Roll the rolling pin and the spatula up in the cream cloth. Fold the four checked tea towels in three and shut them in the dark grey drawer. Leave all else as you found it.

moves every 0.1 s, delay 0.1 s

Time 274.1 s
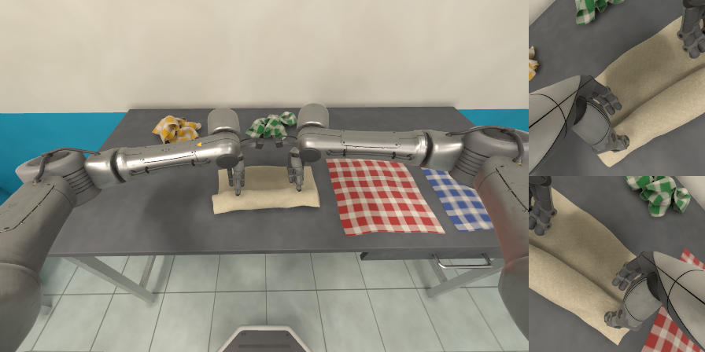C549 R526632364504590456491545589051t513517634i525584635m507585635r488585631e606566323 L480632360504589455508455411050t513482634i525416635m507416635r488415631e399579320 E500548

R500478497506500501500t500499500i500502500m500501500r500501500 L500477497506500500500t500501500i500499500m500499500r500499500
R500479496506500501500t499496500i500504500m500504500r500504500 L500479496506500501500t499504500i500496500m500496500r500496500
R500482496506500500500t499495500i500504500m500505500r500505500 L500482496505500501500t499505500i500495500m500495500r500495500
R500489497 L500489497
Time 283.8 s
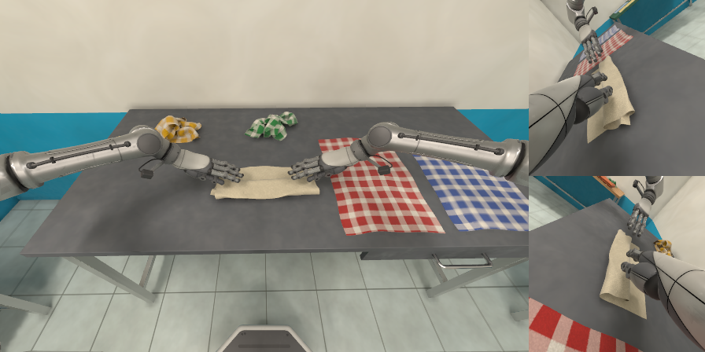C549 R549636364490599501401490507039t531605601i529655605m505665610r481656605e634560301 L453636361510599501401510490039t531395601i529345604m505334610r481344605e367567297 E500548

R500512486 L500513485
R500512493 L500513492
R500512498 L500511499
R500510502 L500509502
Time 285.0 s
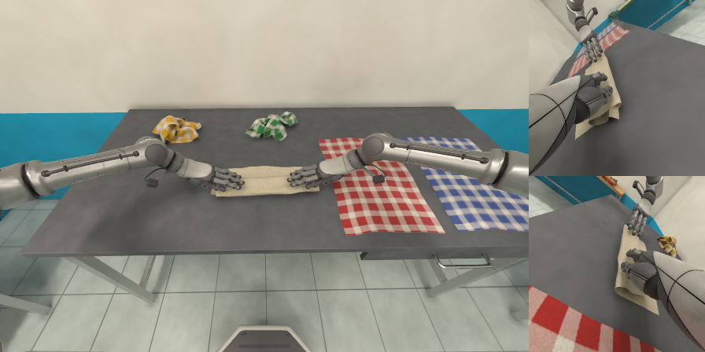C549 R549644366489599501401489507039t531605601i529655605m505665610r481656605e631566303 L454644363511599501401511490040t531395601i529345604m505334610r481344605e369571299 E500548

R500499518e488502512 L500499519
R500499518 L500500518m499502502
R500499518m500499502 L500500518
R499499518 L500500519m499503503
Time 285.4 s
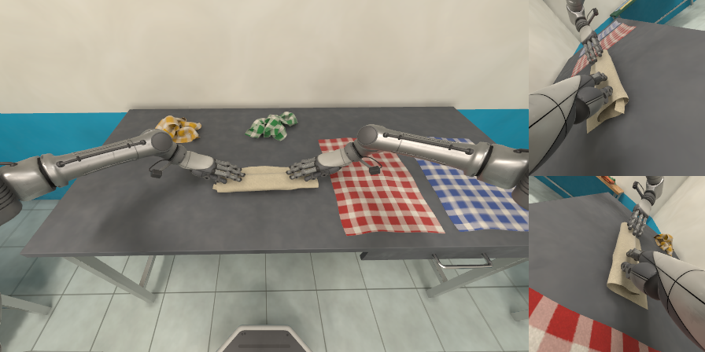C549 R549644374489599501401489507040t531605601i529655605m505667609r481656605e627567307 L454644371511599501401511490040t531395601i529345604m505333609r481344605e374573303 E500548

R500499519 L500499520e516501515
R500499518 L500498520m499500500
R500498517 L500499517m500499499
R500499513 L500499513
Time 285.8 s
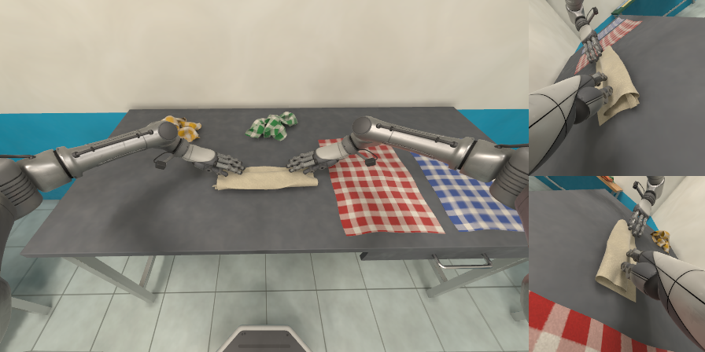C549 R549645383489599501401489507039t531605601i529655605m505666610r481656605e621569312 L453645380511599500401511490039t531395601i529345604m504336611r481344605e379574308 E500548

R499498509 L500497510
R500492505 L500492505
R500485502 L500486502
R500481500 L500481500
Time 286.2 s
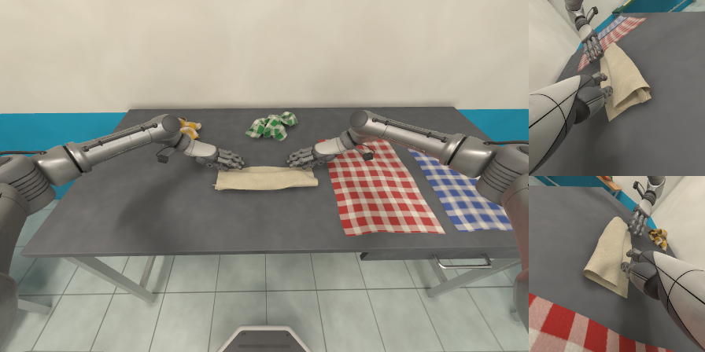C549 R549643387489599501401489507039t531605601i529655605m505666610r481656605e618570314 L453644385511599500401511490039t531395601i529345604m504335610r481344605e382574310 E500548

R500481500e499490504 L500481500
R500488500 L500488500
R500495499
hold
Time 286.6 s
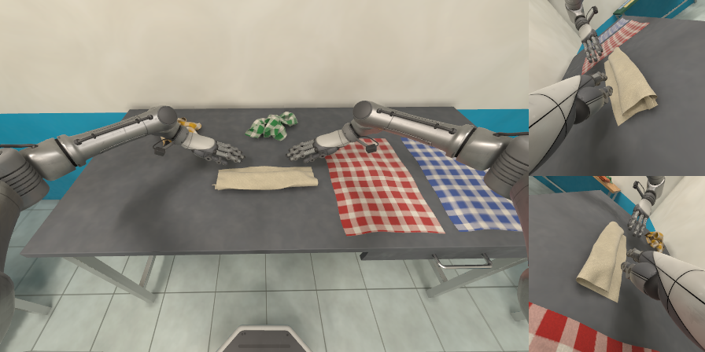C549 R549636388489599501401489507039t531605601i529655605m505666610r481656605e619565314 L453637385510599501401510490039t531395601i529345604m504335610r481344605e381571311 E500548

hold
R500497487 L500497487
R500495475 L500495475e486493490
R501494468 L500494467
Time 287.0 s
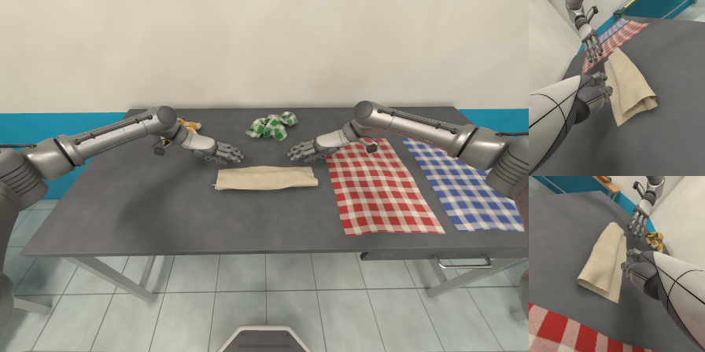C549 R549636386489599501401489507039t531605601i529655605m505666610r481656605e620565313 L453637383510599501401510490039t531395601i529345604m504335610r481344605e380571309 E500548

R501496467 L500495466
R500502470 L500501470
R500507475e509498491 L500507475
R500511481 L500512481
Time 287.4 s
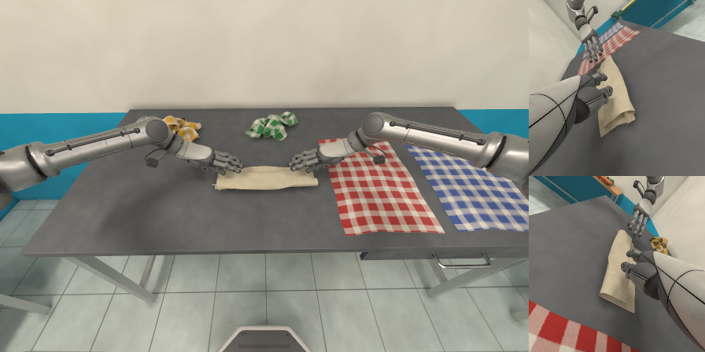C549 R549635373490599501401490508039t531605601i529655605m505666610r481656605e629562306 L453635371510599501401510490039t531395601i529345604m504335610r481344605e372568303 E500548

R500513486 L500513486
R500514492 L500513492
R500511499 L500511498
R500508503 L500509502
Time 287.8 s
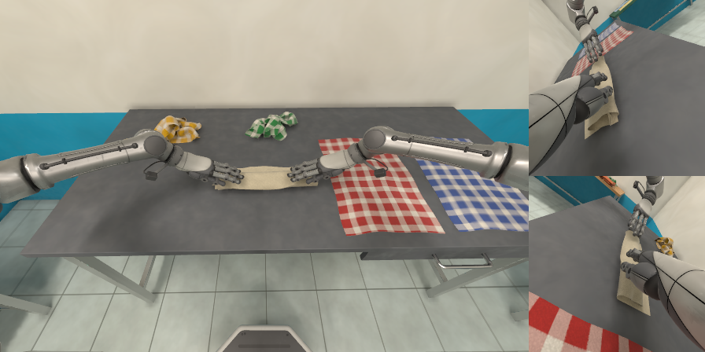C549 R549641367489599501401489508039t531605601i529655605m505666610r481656606e631563303 L454641365510599501401511490039t531395601i529345604m504335610r481344605e369570300 E500548

R499506504 L500506504
R500503506 L501503506
R500500508 L500500508
R500499511 L500499512
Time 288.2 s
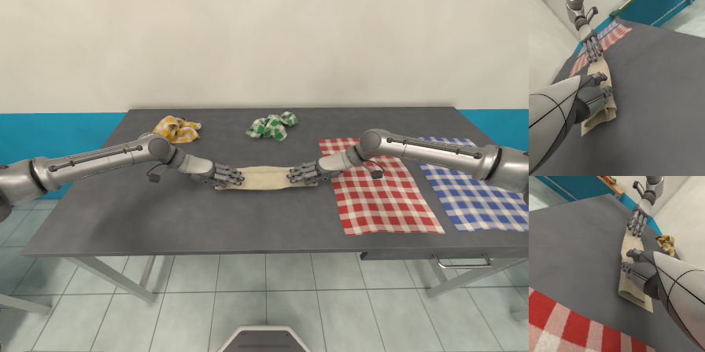C549 R549644369489599501401489507039t531605601i529655605m505666610r481656605e629566305 L454644366511599501401511490039t531395601i529345604m504335610r481344605e371572301 E500548

R499499515 L500499515
R500499518 L500499517
R500499518 L500499519e514501514
R500499518 L500500518
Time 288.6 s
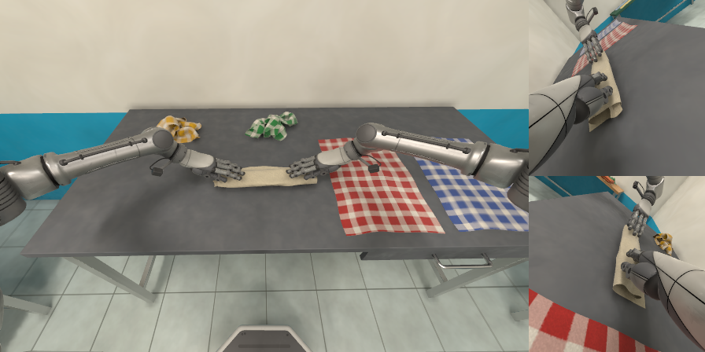C549 R549644376489599501401489507039t531605601i529655605m505666610r481656605e626568308 L453644373511599501401511490040t531395601i529345604m505333609r481344605e375573304 E500548

R499499518m500499500 L500500518
R500499518e485502512 L500500518m500502502
R500499518e483502514 L500499519m500502502
R500498519e482504513 L500498520m500500501
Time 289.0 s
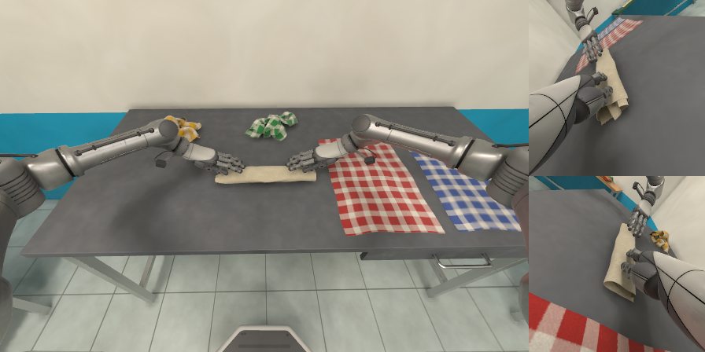C549 R549644384489599501401489507039t531605601i529655605m505665610r481656606e620569312 L453644381511599500401511490039t531395601i529345604m504334610r481344605e380574309 E500548

R499498520e479505515 L500498520m500499500
R499499519 L500499519
R500499517 L500499517m500500499
R500499513 L500499513m500499498
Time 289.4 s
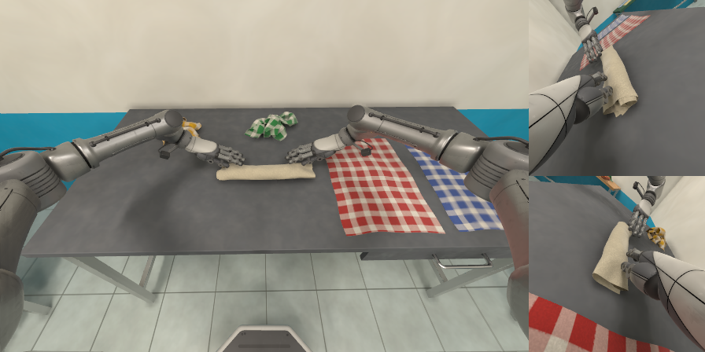C549 R549644393489599501401489507039t531605601i529655605m505665610r481656606e613570317 L453644390511599500401511490040t531395601i529345604m504334610r481344605e387575314 E500548

R499497509 L500497509m500500499
R500492505 L500492505
R500486502 L500486502
R500482500 L500482501
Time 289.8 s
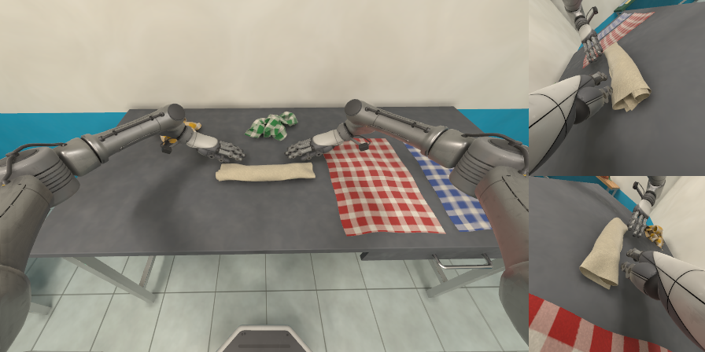C549 R549643397489599501401489507039t531605601i529655605m505665610r481656605e609570320 L453643395511599501401511490039t531395601i529345604m504334610r481344605e391575316 E500548

R500481500 L500482500
R500487500 L500488499
R500495499 L500495499
hold
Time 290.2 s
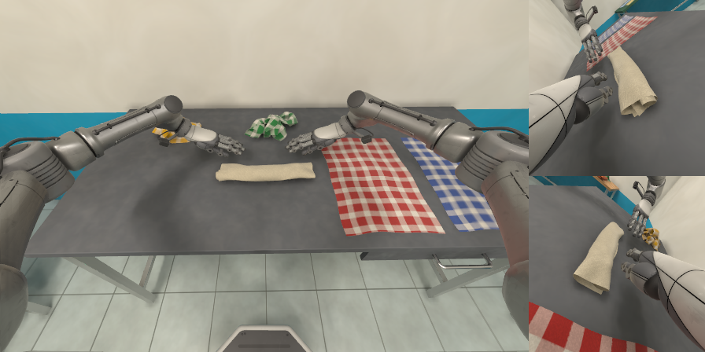C549 R549636398489599501401489507039t531605601i529655605m505665610r481656605e610567320 L453637396510599501401511490039t531395601i529345604m504334610r481344605e389572317 E500548

hold
R500497487e508496496 L500497486e492496495
R500495474e519493489 L500495474
R501494466e523495485 L500494467
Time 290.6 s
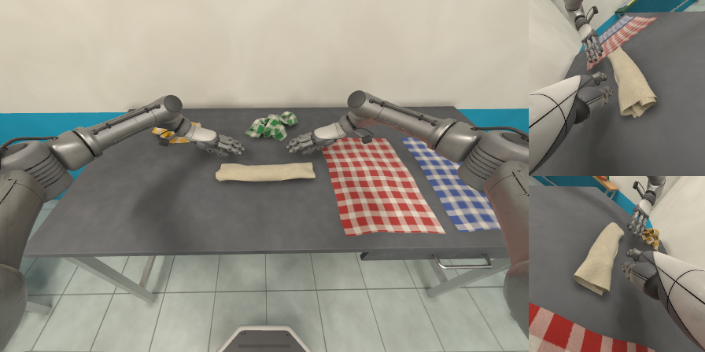C549 R549636396489599501401489508039t531605601i529655605m505665610r481656605e612566318 L453637393510599501401510490039t531395601i529345604m504334610r481344605e388571315 E500548

R501496466e522496483 L501495466
R500501470e517498486 L501501469
R500507475e511502490 L500507475
R500511482e507505492 L500512481
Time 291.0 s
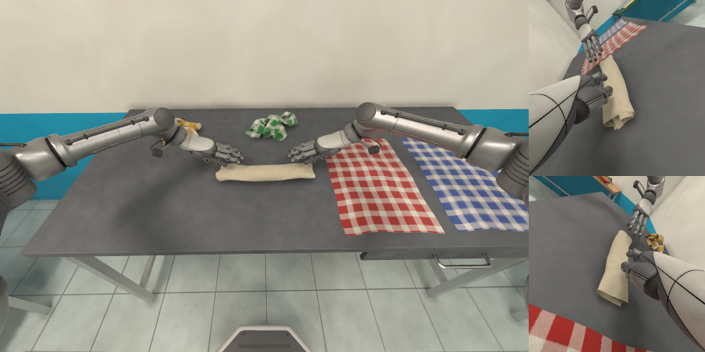C549 R549635383490599502401490508039t531605601i529655605m505665610r481656605e623563312 L453635381510599501401510490039t531395601i529345604m504334610r481344605e377569309 E500548

R500513487e503507495 L500513486
R501513493e498509500 L500512492
R500511498e495508503 L500511498
R500509502 L500509503
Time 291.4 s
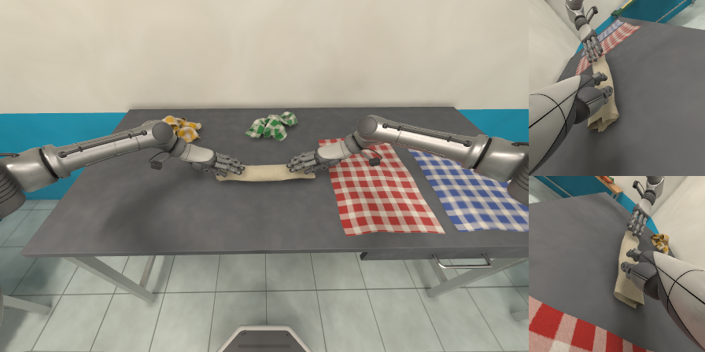C549 R549641378489599501401489508039t531605601i529655605m505665610r481656606e625565309 L453641375510599501401510490039t531395601i529345604m504334610r481344605e375571305 E500548

R500507504 L500506504
R499503506 L500502506
R499500508 L500500508
R500498511 L500500511m500500501
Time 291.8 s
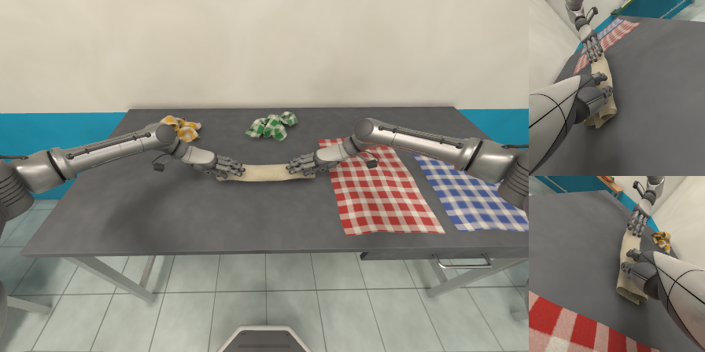C549 R549644379489599501401489507039t531605601i529655605m505665610r481656606e623568310 L453644377511599501401511490040t531395601i529345604m505334609r481344605e377573306 E500548

R500499514 L500500514
R500499516 L500499517m500501502
R500499518m500500501 L500499518m500502502
R500499518 L500500517
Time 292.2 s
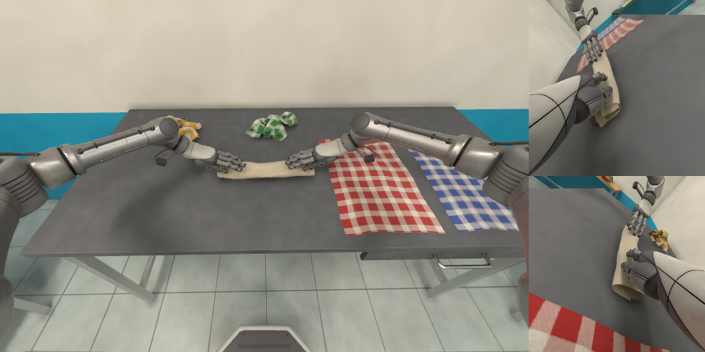C549 R549644386489599501401489507039t531605601i529655605m505666609r481656606e619569313 L453644383511599501401511490040t531395601i529345604m505333608r481344605e381574310 E500548

R499499517 L500500517m500503502
R499499517 L500499517m500503503
R500499517 L500499518
R500498518e476501516 L500499518m500499500
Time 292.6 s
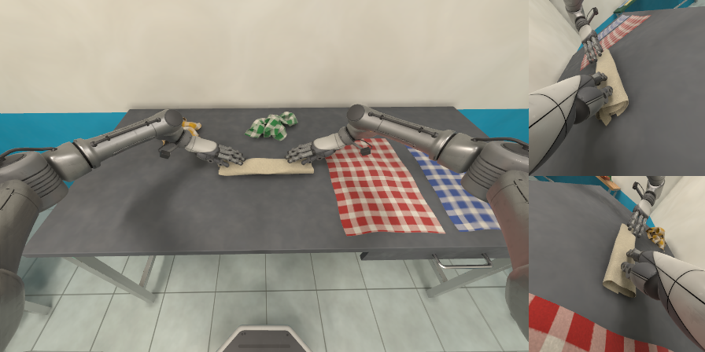C549 R549644394489599501401489507039t531605601i529655605m505666610r481656606e612571318 L453644391511599500401511490039t531395601i529345604m505335611r481344605e387575314 E500548

R500498519e474499516 L500499519m500499499
R499498518 L500499518t500501501
R499499516 L500499516
R500499513 L501498513
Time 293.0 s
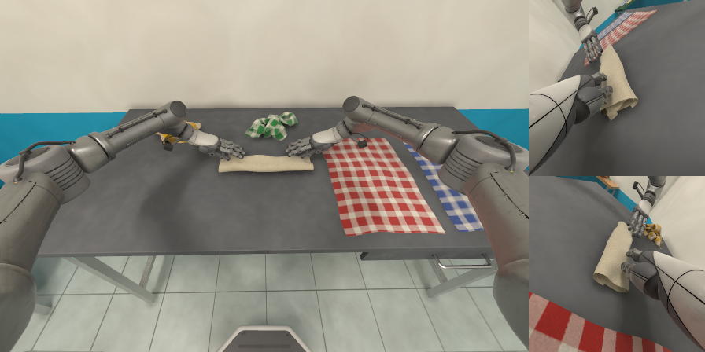C549 R549644402489599501401489507039t531605601i529655605m505666610r481656606e603571323 L453644399511599500401511490039t531395600i529345604m505335611r481344605e395576319 E500548

R500498509 L500497509
R500492504 L500492504
R499485501 L500486502e505491505
R500481500 L500482500
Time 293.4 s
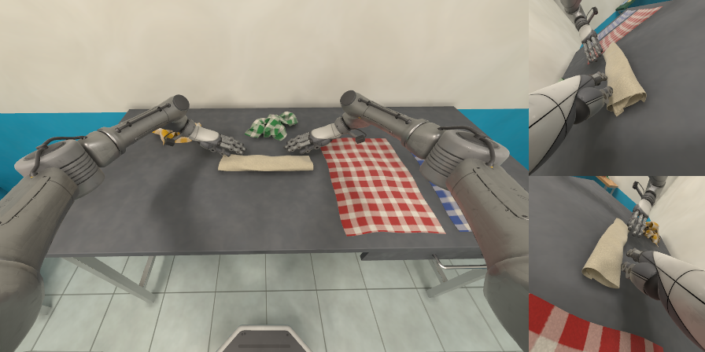C549 R549643406489599501401489507039t531605601i529655605m505666610r481656606e597571326 L453643404511599500401511490040t530396601i529345604m505335610r481344605e400575322 E500548

R500482499 L500481500
R500488499 L500488499
hold
hold
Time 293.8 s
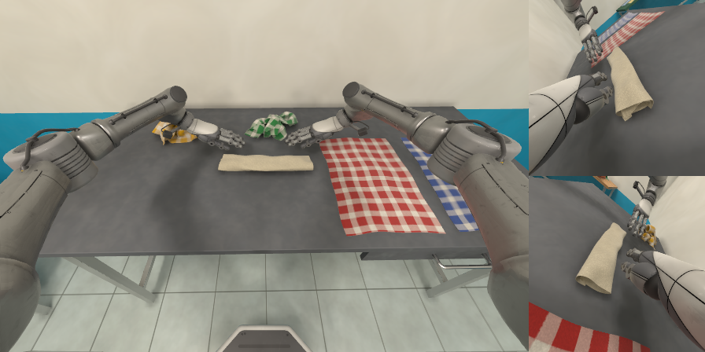C549 R549636407489599501401489507039t531605601i529655605m505666610r481656605e599568326 L453637405510599501401510490040t530396601i529345604m505335610r481344605e399571323 E500548

hold
R500487491501506501500 L499487492501493499500
R500475483501513503500e539485483 L497474485501487498500
R500464474501515503500 L495464477501485497500
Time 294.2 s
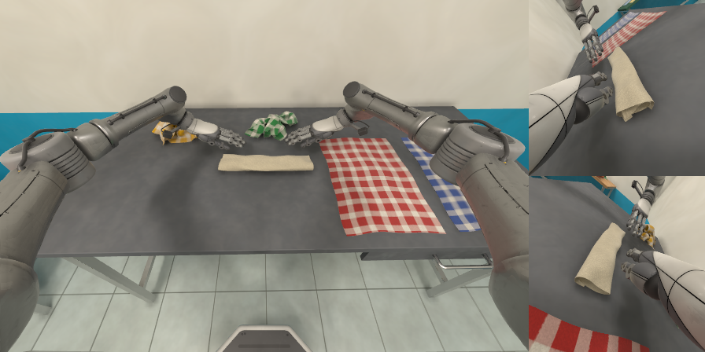C549 R549635406489599501401489511039t531605601i529655605m505666610r481656606e603567323 L453635403511599501402511486040t530396601i529345604m505335610r481344605e396570320 E500548

R500461471501516503500 L495462474501484496500
R500467471501516504500 L496468475501484496500e465478476
R500475473501515504500 L496475477501485497500
R501486476502515504500 L497485478502485497500
